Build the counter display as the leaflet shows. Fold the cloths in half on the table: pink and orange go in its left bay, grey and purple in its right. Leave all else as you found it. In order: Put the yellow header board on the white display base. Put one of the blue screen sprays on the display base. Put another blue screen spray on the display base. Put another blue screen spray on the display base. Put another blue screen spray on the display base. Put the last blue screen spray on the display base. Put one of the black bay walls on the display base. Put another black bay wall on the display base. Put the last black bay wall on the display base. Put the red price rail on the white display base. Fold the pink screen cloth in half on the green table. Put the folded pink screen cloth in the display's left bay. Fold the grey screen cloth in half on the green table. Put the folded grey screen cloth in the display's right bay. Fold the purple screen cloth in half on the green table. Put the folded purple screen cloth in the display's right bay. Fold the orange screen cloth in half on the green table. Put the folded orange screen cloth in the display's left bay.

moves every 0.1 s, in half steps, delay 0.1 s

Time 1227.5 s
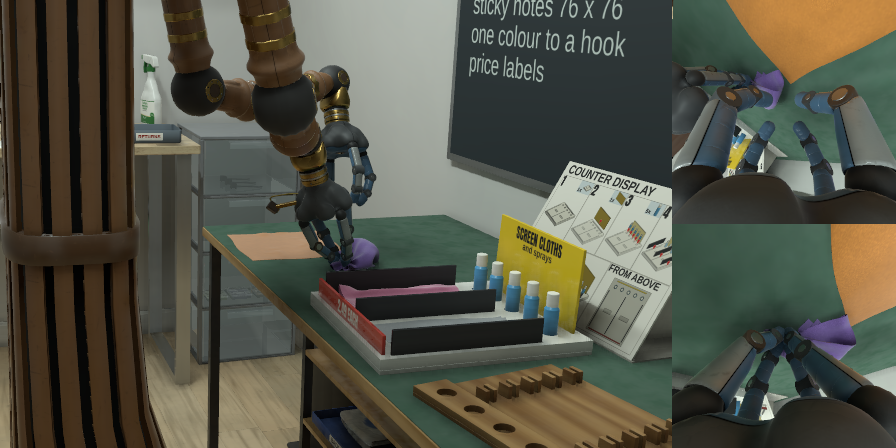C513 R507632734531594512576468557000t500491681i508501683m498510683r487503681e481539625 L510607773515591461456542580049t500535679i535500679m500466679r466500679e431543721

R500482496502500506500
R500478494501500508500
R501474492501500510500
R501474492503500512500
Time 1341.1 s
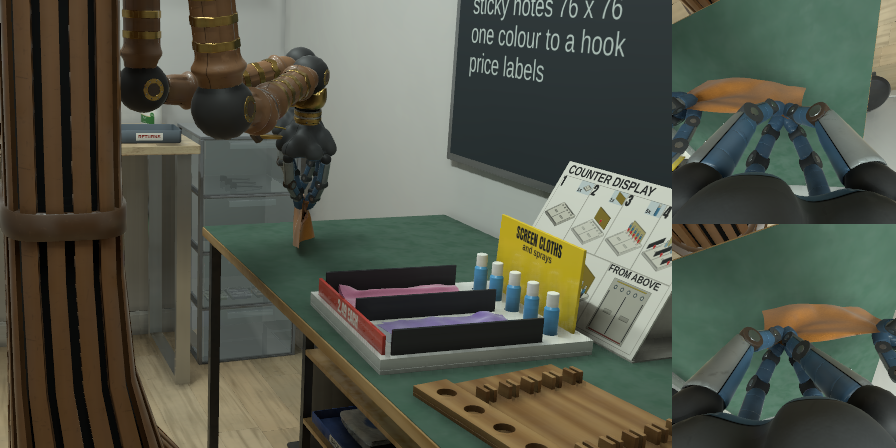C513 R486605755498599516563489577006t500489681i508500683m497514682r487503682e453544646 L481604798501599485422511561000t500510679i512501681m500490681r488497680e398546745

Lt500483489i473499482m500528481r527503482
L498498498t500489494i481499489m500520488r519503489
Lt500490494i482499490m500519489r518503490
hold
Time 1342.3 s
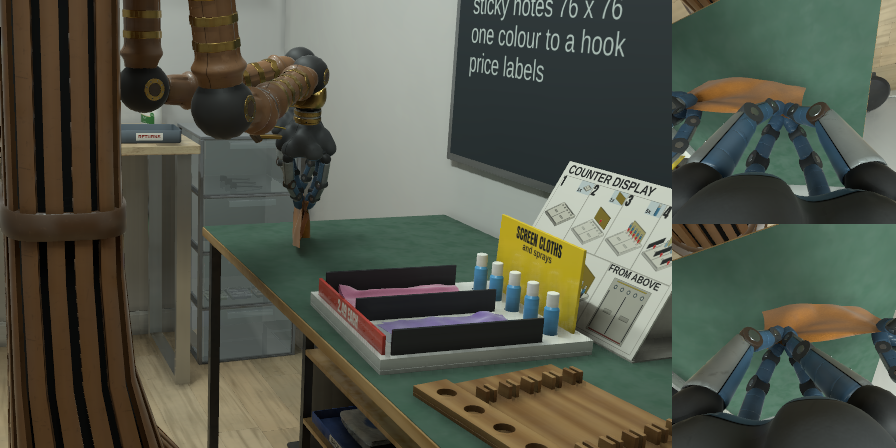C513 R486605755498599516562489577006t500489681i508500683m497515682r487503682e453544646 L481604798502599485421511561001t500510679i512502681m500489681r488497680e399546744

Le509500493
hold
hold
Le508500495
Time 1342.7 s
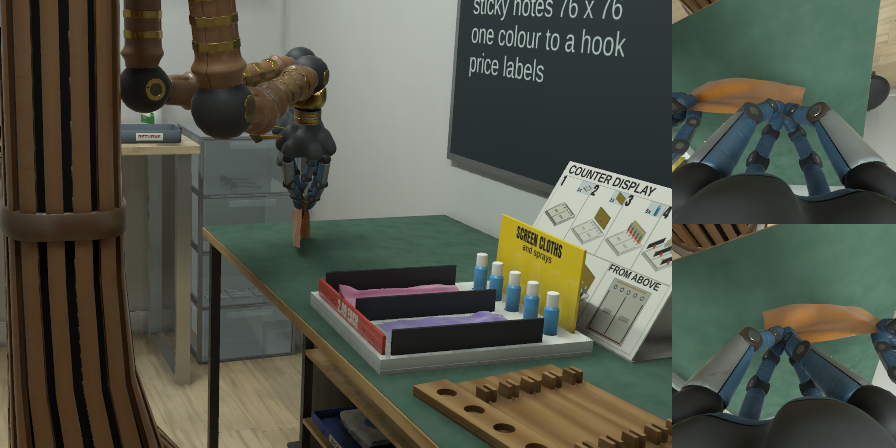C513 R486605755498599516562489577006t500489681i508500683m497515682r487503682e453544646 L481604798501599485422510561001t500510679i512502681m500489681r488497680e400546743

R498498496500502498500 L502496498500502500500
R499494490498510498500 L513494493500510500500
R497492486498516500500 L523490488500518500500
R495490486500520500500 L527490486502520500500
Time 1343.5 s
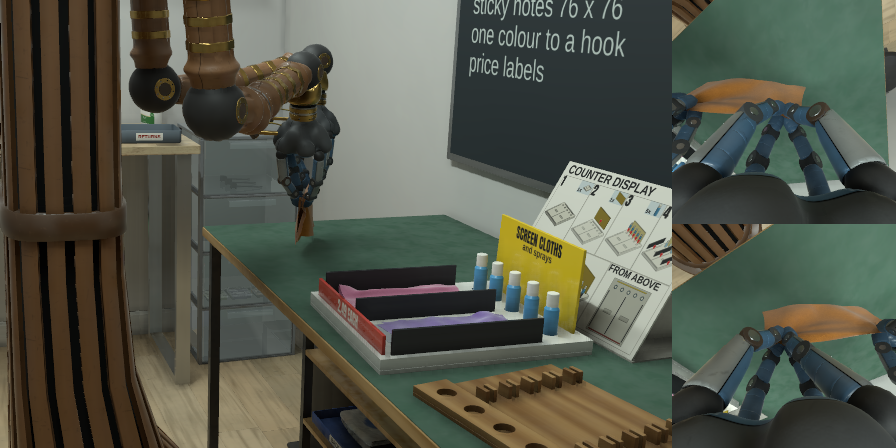C513 R485603751501599515577489563006t500489681i508500683m497515682r487503681e450545643 L489601795499599486436510576001t500510679i512502681m500489681r488497680e405545745

R495494488498520500500 L525494484500518500500
R493494489500520500500 L525494484502520500500
R493496489500520500500 L525494484502520500500
R495496490500518500500 L525494482500520498500
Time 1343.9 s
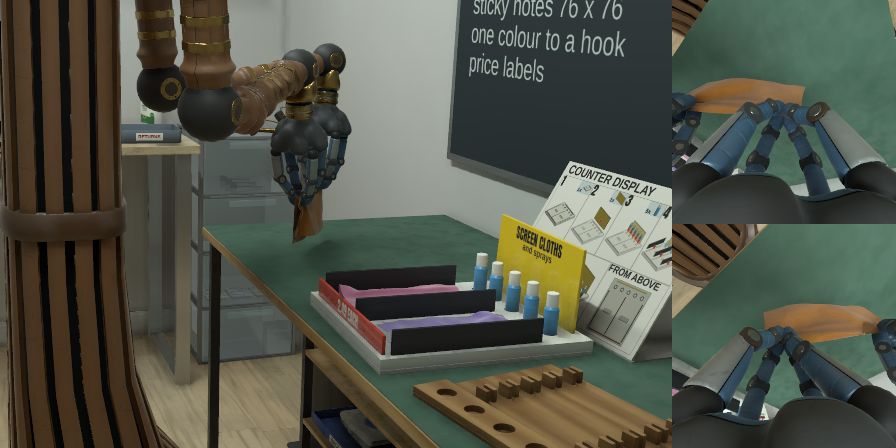C513 R484602750503599514586490550006t500489681i508500683m497515682r487503681e448545642 L495601792496599487449509585001t500510679i512502681m500489681r488497680e408545748

R495496490500518500500 L525496482500520498500
R495498490500520500500 L524498480500520500500
R495498490500520500500 L524498480500520500500
R495498492500520500500 L524496480500520500500
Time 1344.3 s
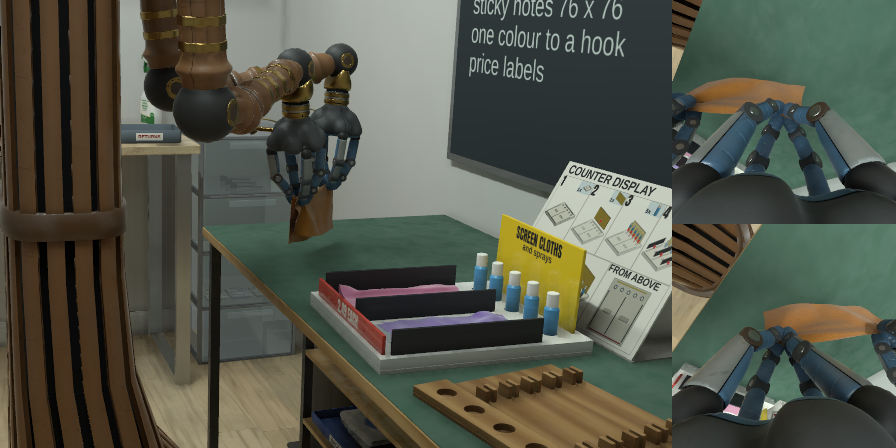C513 R483602748505599513592490537006t500489681i508500683m497515682r488503681e447545641 L500600788494599487462510592001t500510679i512502681m500489681r488497680e412545749

R497500492500520500500 L524496478500520500500
R497500492500520500500i479500489m503478488r521497488 L522498478500520498500
R494498494500520500500i480500489m503479488 L522498480500518498500
R494498496500520500500 L522498480500518500500
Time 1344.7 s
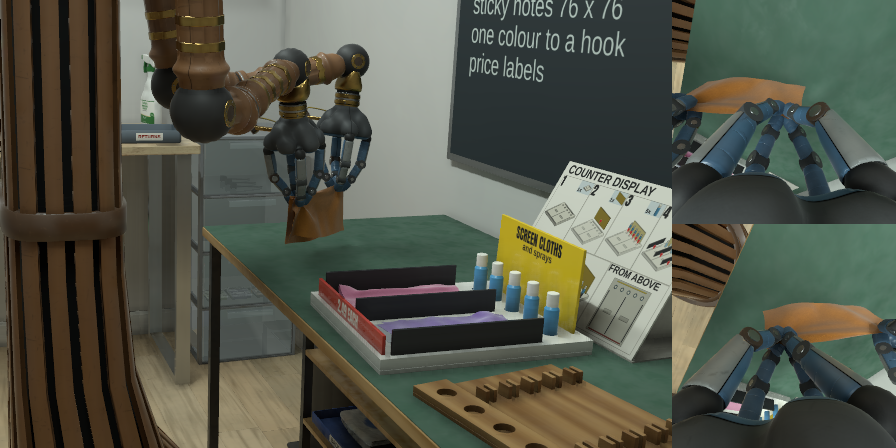C513 R483602747507599512597490522006t500489681i508500683m497515682r488503681e445545640 L506600784493599488477510597001t500510679i512502681m500489681r488497680e415544751

R496500496500520500500 L522500478500520500500
R496500496500518500500 L522500478500520500500
R496500496500518500500t500515492i479500489m503478488 L520498477500520498500
R496500496500520500500i480500489m503479488 L520500475500520498500
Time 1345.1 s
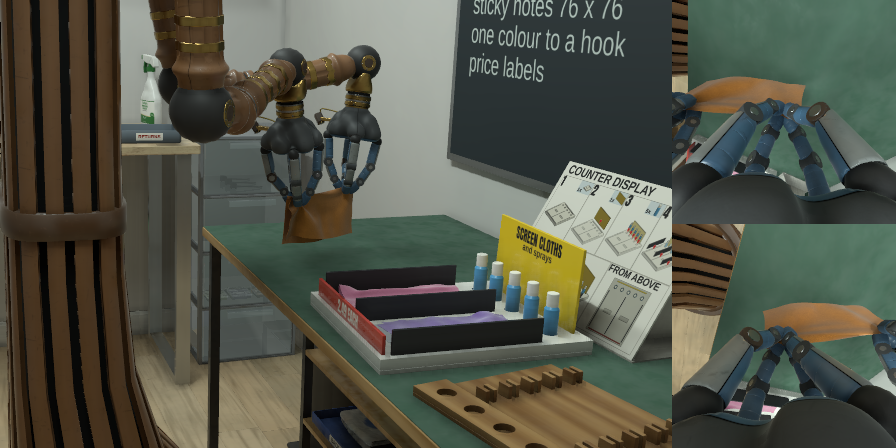C513 R482602746509599511599490505006t500489681i508500683m497515682r488504681e445545640 L511600778491599490494510599001t500510679i512502681m500489681r488497680e420544752

R496500496500520500500t500514492 L520500475500520500500
R498502496500520500500 L520500475500520500500
R498502496500520500500 L518500473500518498500
R498500494500520498500 L518500471500518498500
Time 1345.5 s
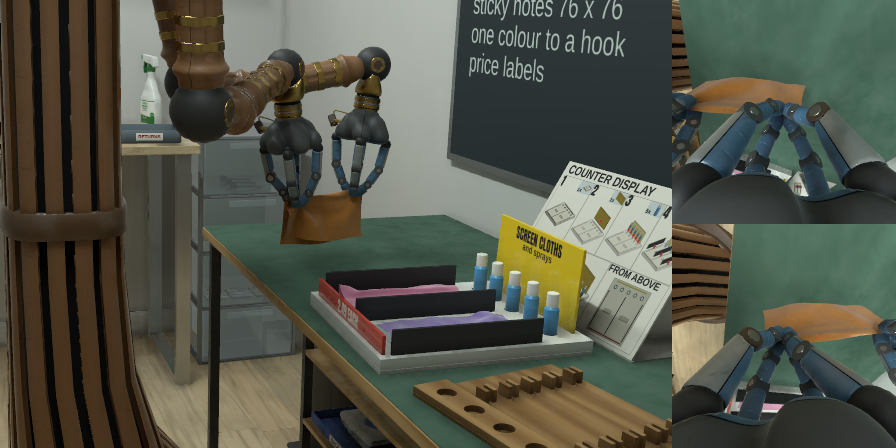C513 R482602746510599509599490491006t500489681i508500683m497515682r488504681e445545640 L515601774489599491508510599001t500510679i512502681m500489681r488497680e422543753

R501500492500520498500 L520500469500520500500
R501502492500518500500 L521502467500520500500
R503504490500518500500 L519502463500520500500
R505504488500520500500 L521502461500520500500
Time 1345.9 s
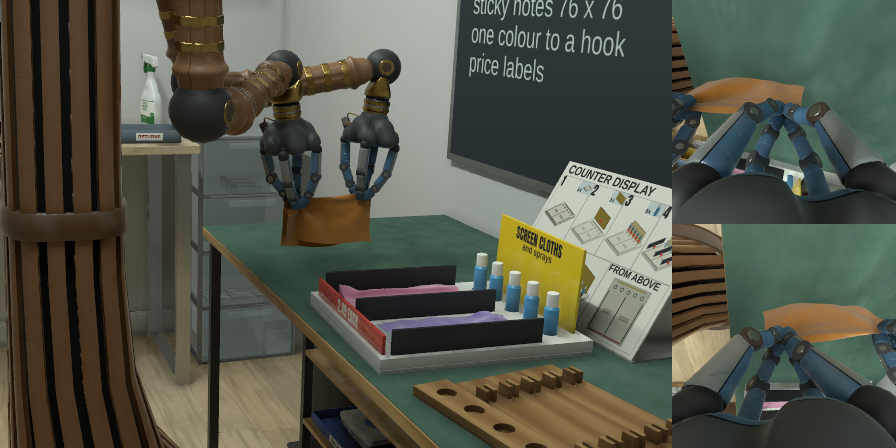C513 R482603744512599507597490477006t500488681i508500683m497515682r488504681e445545640 L519602767488599493523510597001t500510679i512502681m500489681r488497680e425542753

R505506486500520500500 L521504459500520500500e517496511
R505510482500520500500 L519510455500518500500e517494515
R508516477500518500500 L519516455498518500500t500489494i481498489m500520488e519494513
R510520471500514498500 L520520451498514500500i482498489e521494508
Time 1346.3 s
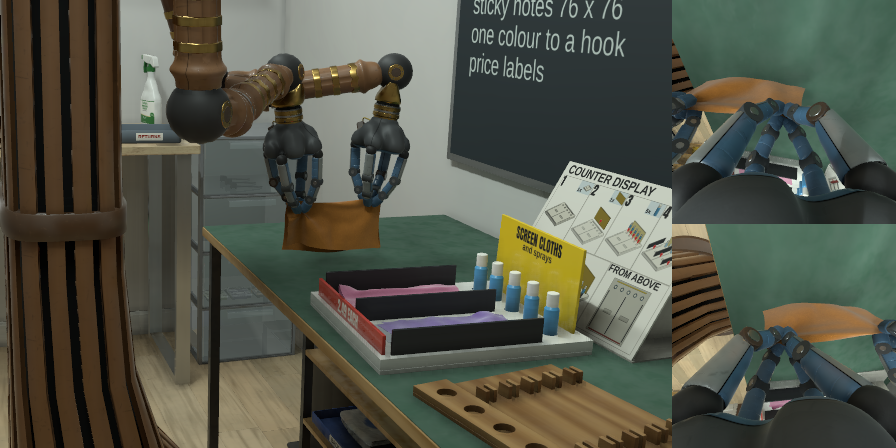C513 R484605741513599505592490462006t500488681i508500683m497515682r488504681e444545639 L524604758486599495537510592001t500510679i512502681m500489681r488497680e429542755

R513524465502510498500 L520522451500508500500t500488493i480498488m500522487r520503488
R515524457502504498500t500516491i477500488m503476487r522496487 L520522451500504500500t500486492i477498486m500525485r523503486
R516524451t500515492i479500489m503478488r521496488 L518524451498502500500t500484490i474498483m500528482r526503484
R516524451500500498500t500517490i476501486m503475485r524496485 L518524453t500482488i471498480m500530479r529503481
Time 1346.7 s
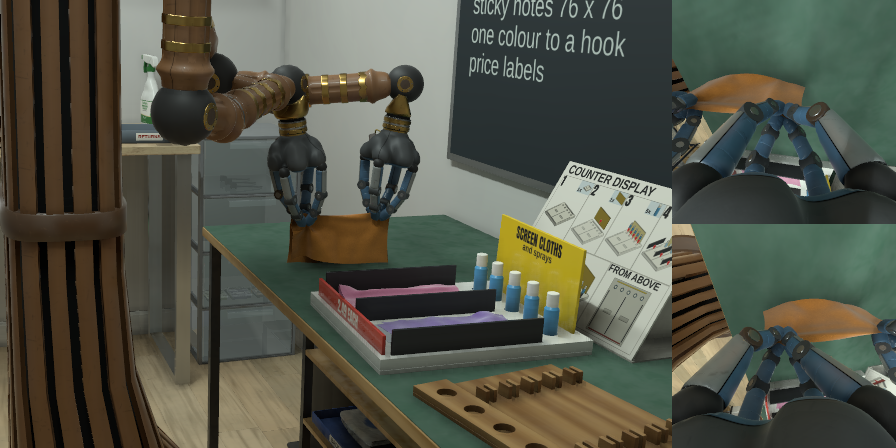C513 R487611733514599505590490457006t500488681i508499683m497515682r488504681e438546634 L528609747485599496542511590001t500510679i512502681m501489681r488497680e434540755

R518524453500500496500t500519489i472501484m503472483r527497484 L518524453498500500500t500480487i468498478m499533477r531503479
R516524453t500521487i469501481m503469480r530497481 L518524451t500479486i466498476m499535475r533503477
R516522451500500498500t500523486i466501478m503466478r533496478e463494481 L518524453
R518522451t500521487i469501481m503469480r529496481 L518524453498500500500
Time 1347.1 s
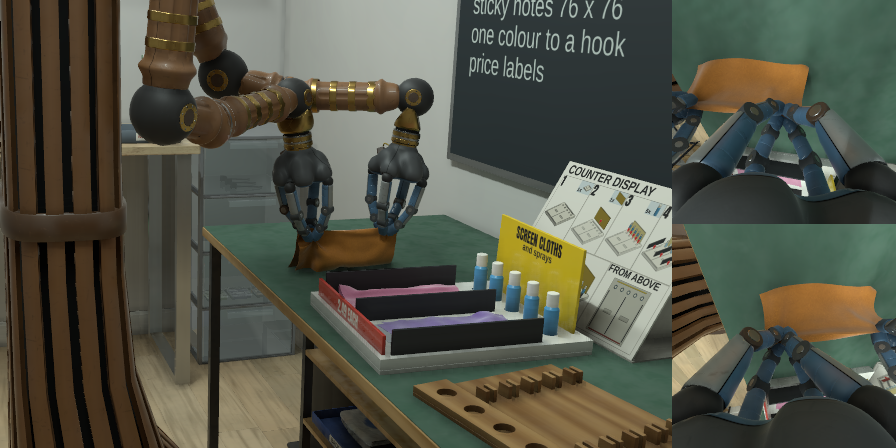C513 R491616722515599506589489457006t500489681i508499683m497514682r488504681e431545628 L533615737484599495542512590000t500509679i512502681m501490681r489497680e440538754

R516524453500500498500t500523486i466501478m503467478r532496478 L518524453
R516526453t500521487i469501481m503470481r529496481 L518524453
R516526453t500523486i466501478m503467478r532496478 L516526453
R516526453t500525484i463501475m503464475r535496475 L515528455
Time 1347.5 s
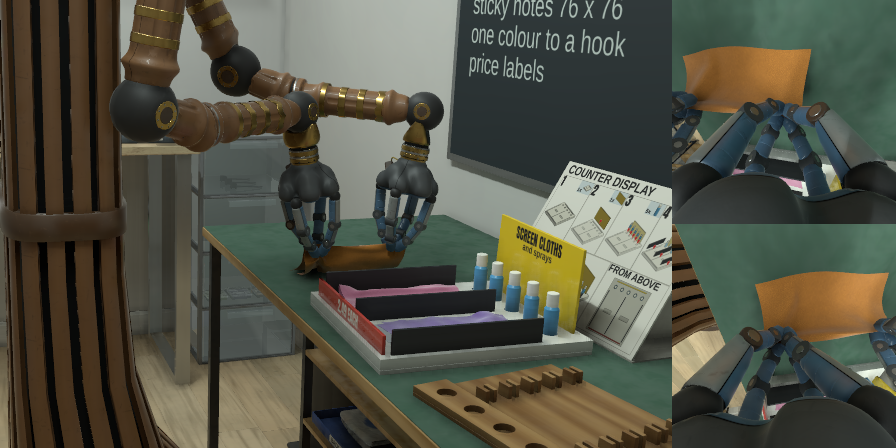C513 R495622712516599506589488457006t500489681i507499682m497514682r488504681e424544624 L537621726483598494542512590000t500509679i512502681m501490681r489497680e447536752

R513526455i463501475 L515528457
R513524463t500523485i467501478m503467478r532496478 L515524463
R510522469t500525484i464501475m503464475r535496475 L510522469
R508520475i463501475 L508520475
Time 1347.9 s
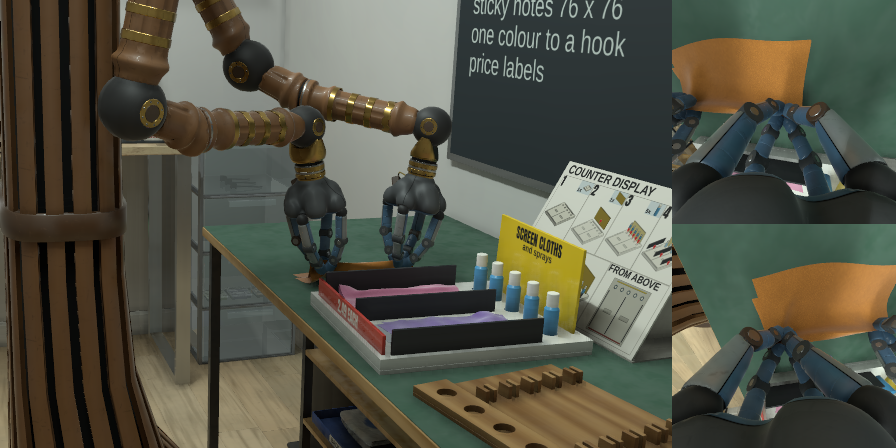C513 R499628702516599506589488457005t500489681i508499683m498514682r489504681e419542621 L540628716483598494542512590000t500509679i512502681m501490681r489497680e455532748

R506516478i463501476m502465476r534496477 L505516480
R503512486t500518490i472501484m502473484r526496484 L505510486
R501508490t500514493i479501489m502479489r519496489 L501506492t500483489i471498481m499529480r528503482
L500502496t500489494i480498488m499521487r519503489
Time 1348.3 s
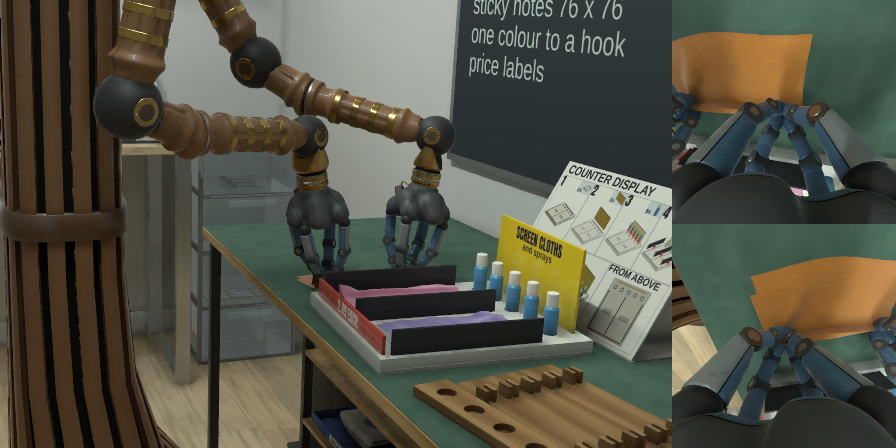C513 R500631699516599506589488457006t500489681i509499683m498514682r488504681e418542620 L542631713484598494542512590000t500509679i512502681m501490681r489497680e458530747

Rt500514492m502479488 Lt500490495i482498490m499519489r517503490
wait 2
R500500500 Lt500490494
Lr518504490
L498498502
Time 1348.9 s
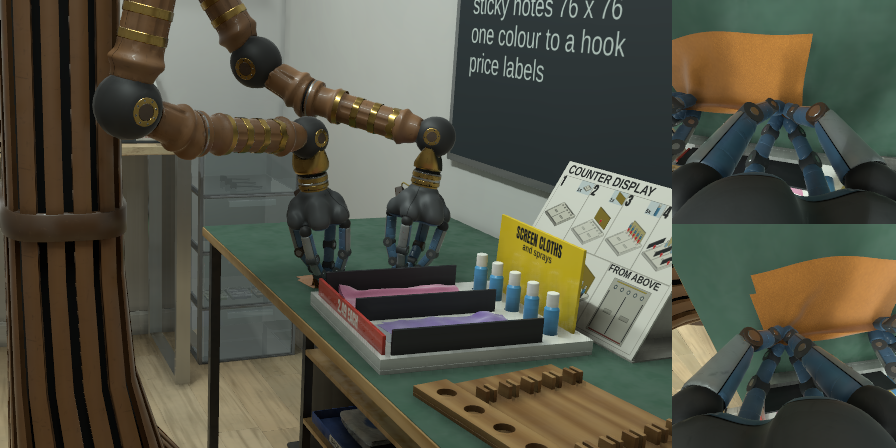C513 R500632698516599506589488457006t500489681i509499683m498515682r488504681e418542620 L542631713484599494542512590001t500510679i512502681m501489682r488496680e458530746

L496500504
hold
L498498500
hold
hold
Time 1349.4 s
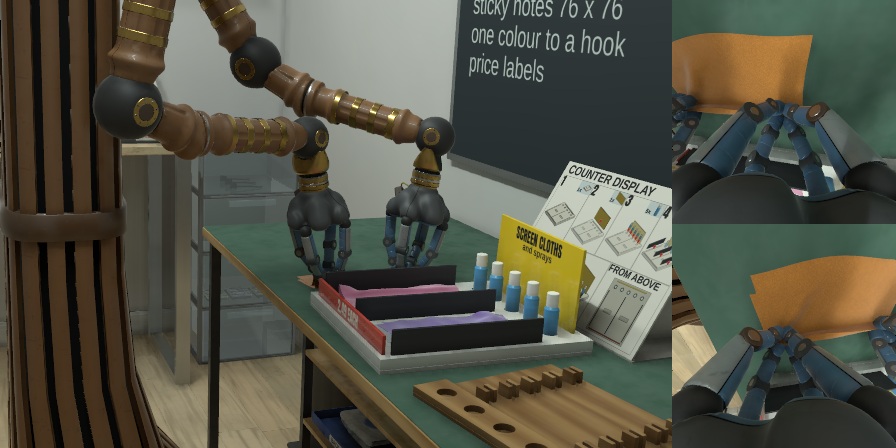C513 R500632698516599506589488457006t500489681i509499683m498515682r488504681e418542620 L542631713484599494542512590001t500510679i512502681m501489681r488497680e458530747

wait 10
Rt500510494i484501491m502483490r515496491 Lt500493495i486498491m499515490r514503491
Rt500500497i497501495m502495494r503496495 L498498502t500502498i497498495m499503495r502503496
R496498502t500490500i502501493m502504497r492496498 Lt500510500i507498498m500492497r493503498
Rt500491498i513501497m502506497r491497498 Lt500510500i509497499m500491498r491503499
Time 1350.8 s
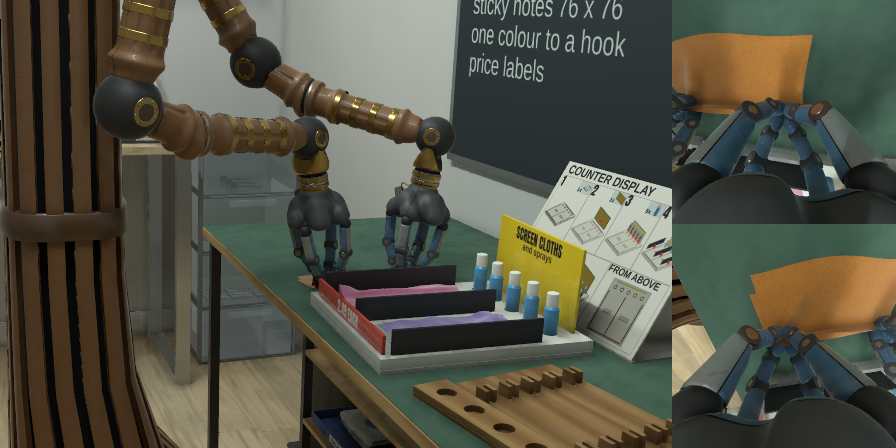C513 R500632698516599506589488457008t500487680i510499682m499515680r488502680e418542620 L542631713484599494542512590004t500512678i512502679m500488680r487497679e458530747

Rt500492499i517501499m501507499r490498500 Lt500509501i509497500m500490499r491502500
Rt500498499i512500500r495500500 Lt500503501i505499501m500494501r495501501
Ri503500500m500502501r499500500 Lm500498501r499500501
Rt500501500i498500500 Lt500499500
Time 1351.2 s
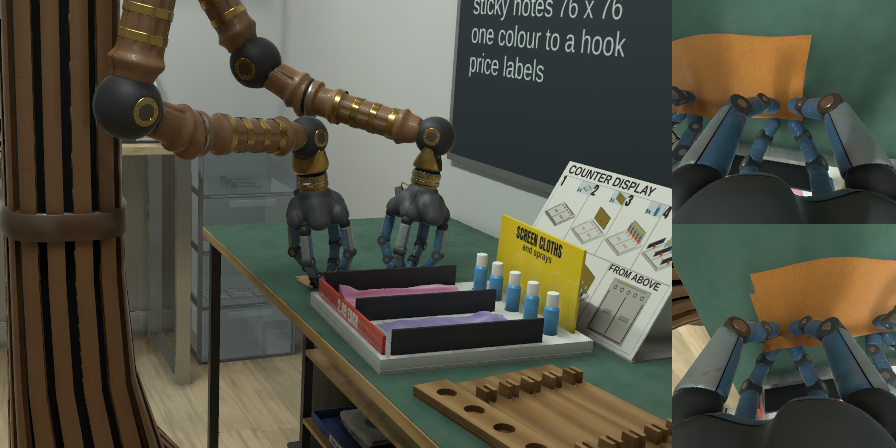C513 R500631698516599506589488457023t500479679i523500679m500521678r479500679e418542620 L542631713484599494542512590023t500522679i522499679m500478679r478500679e458530747

L496498502i499501500r501500500
R500498502 L494498502
R502498506 L494498502
R502498506 L492498503
R502498506 L492498501
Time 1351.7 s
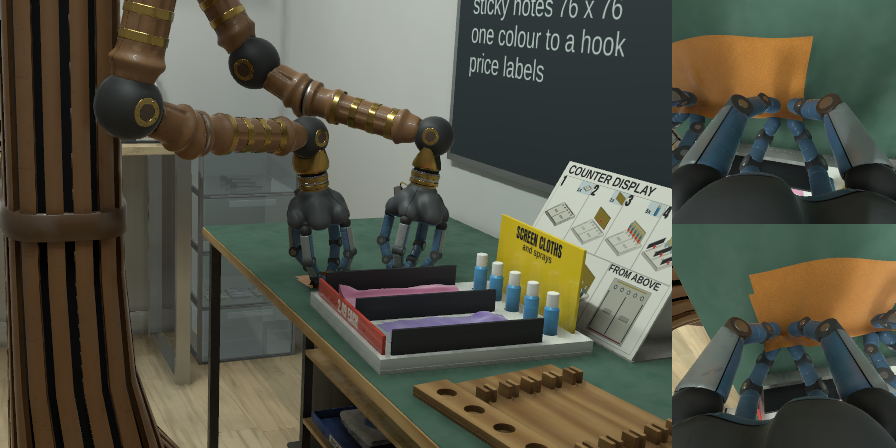C513 R500631699516599506589488457022t500479679i521500679m500521679r479500678e419542620 L541631713484599494542512590022t500521679i521500679m500479679r479500679e457531747

R502500504 L492498501
R502500502 L492498499
R502498502
hold
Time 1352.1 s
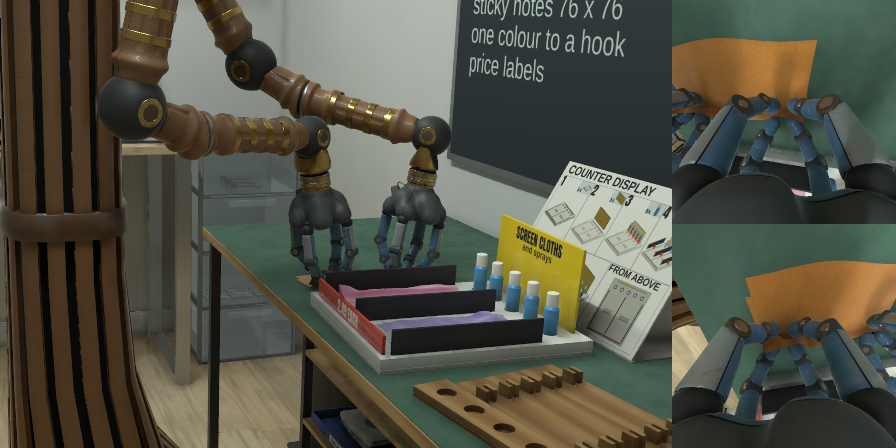C513 R501631700516599506589488457022t500479679i521500679m500521679r479500678e420543621 L540631714484599494542512590022t500521679i521500679m500479679r479500679e455532747

L498498500
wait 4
R498500502
hold
hold
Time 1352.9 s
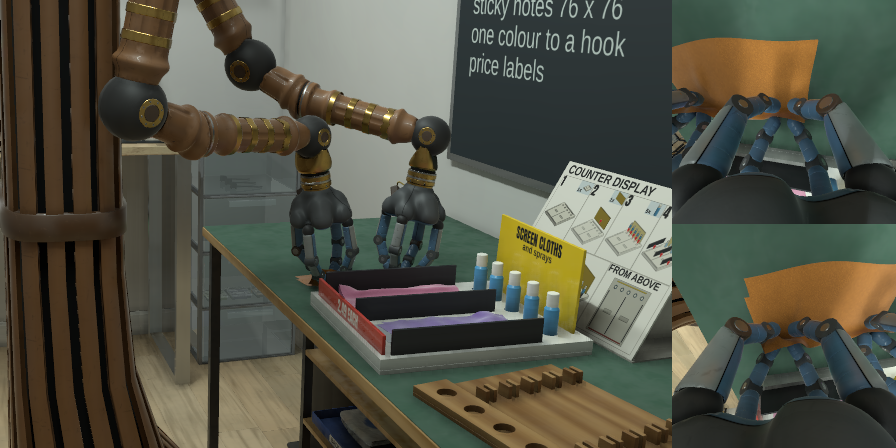C513 R502631700516599506589488457022t500479679i521500679m500521679r479500678e420543621 L539631714484599494542512590022t500521679i521500679m500479679r479500679e455532747

R498500500t500502500i498500500m500498500r501500500 L498502500t500498500i498500500m500502500r502500500
R498502500t500505500i495500500m500495500r504500500 L498504500t500494500i495500500m500505500r506500500
R498504498i495500500m500495500 L500504500i495500500m500505500
R496504496t500505500i494500500m500494500r504500500 L502504500t500494500i494500500m500506500r506500500
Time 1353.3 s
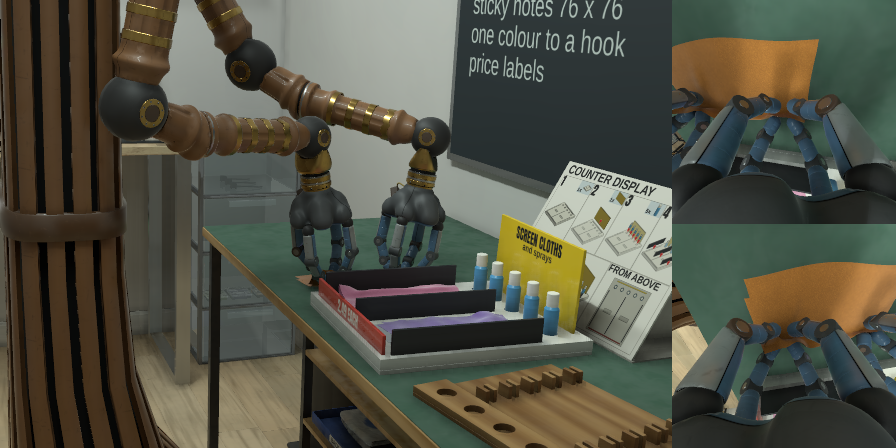C513 R501632700516599506589488457019t500481679i520500679m500520679r480500679e420543621 L539632714484599494542512590018t500519679i519500679m500480679r481500679e455532747

Rt500505500i494500499m500494499r505500500 L502502498t500494500i494500500m500506500r506500500
R496500496t500505500i494500499m500494499 L502500498t500494500i494500500m500506500r506500500
R496500496t500505500i494500500m500493499r505500500 Lt500493499i494500499m500506499r507500499
R496500498t500506500i494500500r506500500 L500498498t500492499i493500499m500508499r510501500
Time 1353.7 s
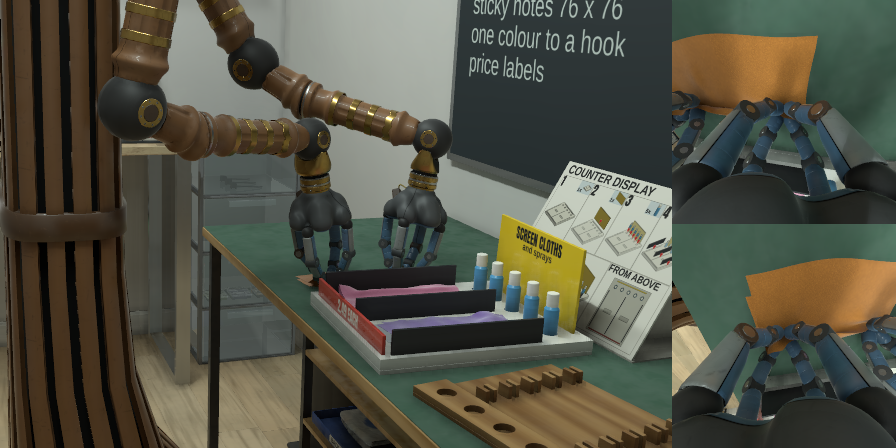C513 R501632699516599506589488457007t500487679i513500679m500514679r485500679e420543621 L540633713484599494542512590006t500512680i513500680m500486680r486499681e457531747

Rt500507499i493500499m500493499r507499499 Lt500491499i491499501m500509500r505502498
R498498500t500508498i490501500m501490500r508499498 Lt500493499i490499500m500510500
Rt500510499i489501499r505499498 Lt500492496i489499497m500511497r508503496
Rt500512496i487501493m502488493r512498494 Lt500484491i479500489m500520488r523503491
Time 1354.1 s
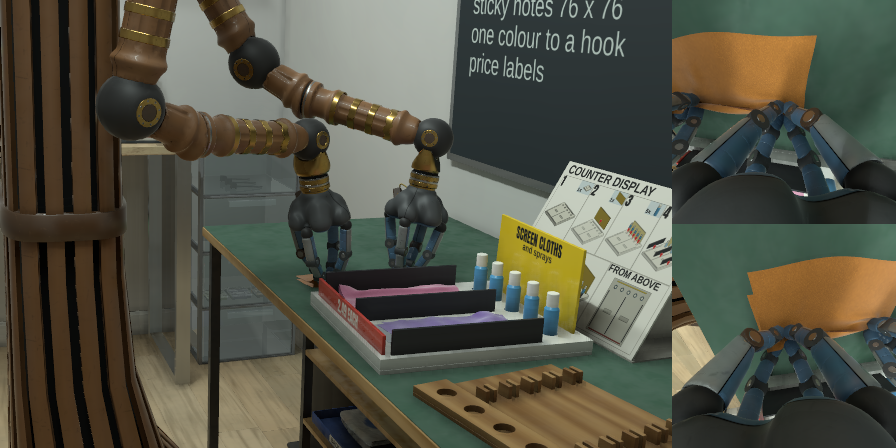C513 R501632699516599506589488457004t500489682i512499683m498513683r486502682e419542621 L541632713484599494542512590003t500511683i512500684m500488684r487497682e457531747

Rt500519489i473500486m502474485r525498487 Lt500476486i468500480m500531479r534502483
Rt500526483i461500477m502462476r535498478 Lt500470482i461500473m500537473r541502475
Rt500528482i459500475m503460475r537497475 Lr540502474
Ri459500474m503460474 Lr540502474
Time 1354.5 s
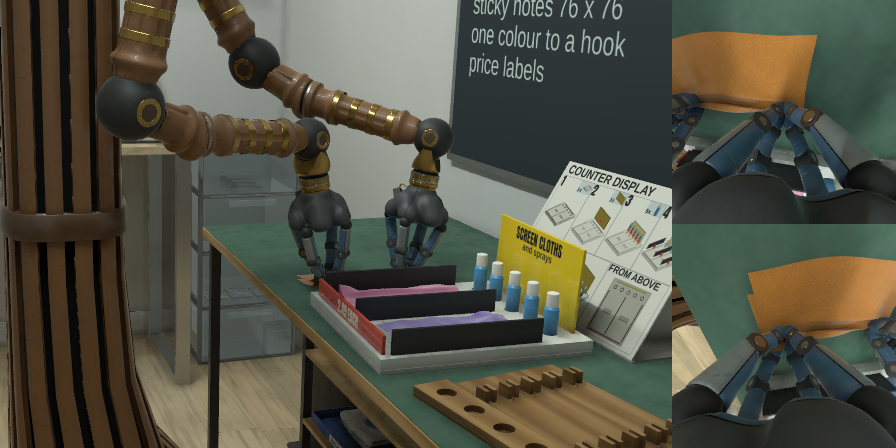C513 R501632699516599506589488457001t500491682i510500684m497512683r488503681e419542621 L541632713484599494542512590000t500510683i509500683m501492682r489498684e457531747

hold
Li462499474
hold
R498498500 L496500500
R498494500 L496494500
R498490500 L496488502
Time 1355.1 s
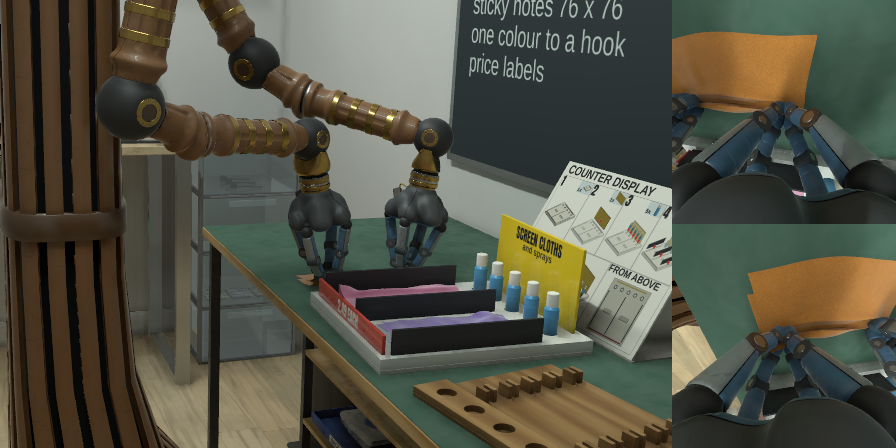C513 R501632699516599506589488457001t500490682i509500683m497511684r488502682e419542621 L541632713484599494542512590000t500510683i510501683m501491682r489497684e457531747

R498484500 L498484502
R498482502 L498482502t500476486i470499481m499527482r532503481
R496482502 L498482502t500482491i479499488m499519489r523503488
R496482504 L498482504
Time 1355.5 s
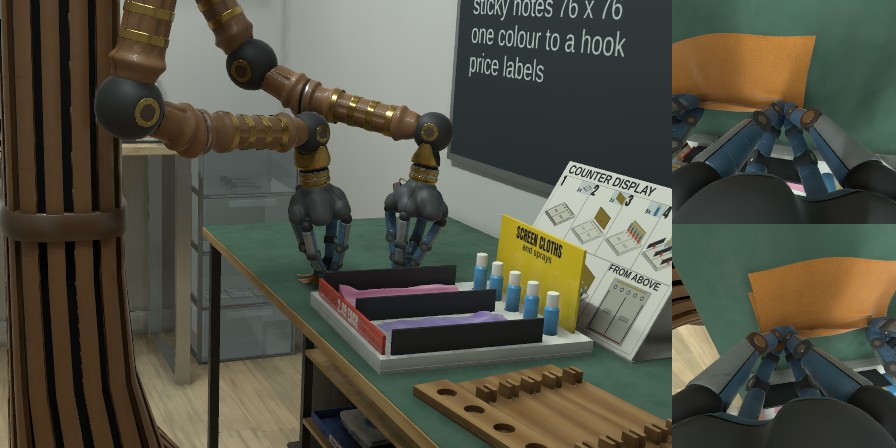C513 R501629699516599506589488457001t500490682i509500683m497511684r488502682e419542620 L541629713484599494542512590000t500510683i510501683m501491682r489497684e456531747

R498484504 L498484504i478499488
R500490502 L498490502
L496496500
hold
